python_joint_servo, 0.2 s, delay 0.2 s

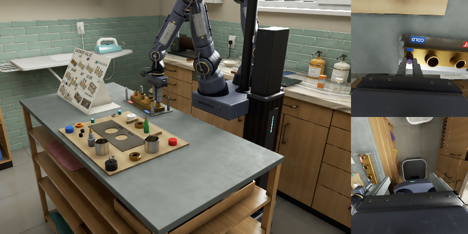R joints -50 31 0 74 -13 90 51, 371 70 346, 0 0 -100, 0 -100 0, 110. L joints 20 1 -36 135 -22 29 48, 187 415 74, 0 0 -100, 100 -7 0, 16. Torso joints 561. Base. Camera -947 1272 563, 70 -60 -38, -65 -76 1
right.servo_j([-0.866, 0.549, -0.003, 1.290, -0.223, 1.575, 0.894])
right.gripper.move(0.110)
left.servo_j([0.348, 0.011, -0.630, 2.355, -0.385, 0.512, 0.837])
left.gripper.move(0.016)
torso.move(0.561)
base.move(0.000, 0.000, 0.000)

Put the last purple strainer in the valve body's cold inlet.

left.servo_j([0.360, 0.050, -0.637, 2.360, -0.356, 0.466, 0.807])
left.gripper.move(0.010)
